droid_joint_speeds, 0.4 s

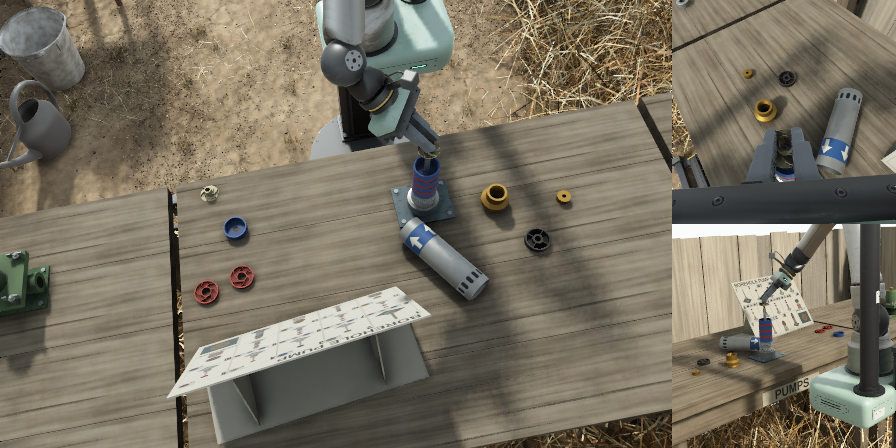R joints 20 10 6 117 56 54 71, 519 34 242, 36 61 -71, 86 -50 0, 14. Torso joints 465. Base. Camera 1102 -170 1124, -45 1 -89, 17 98 -8

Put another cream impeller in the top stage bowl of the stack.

[0.00, 0.08, 0.01, 0.07, 0.09, -0.09, -0.16, 1.00, 0.000, 0.000, 0.000, 0.000]
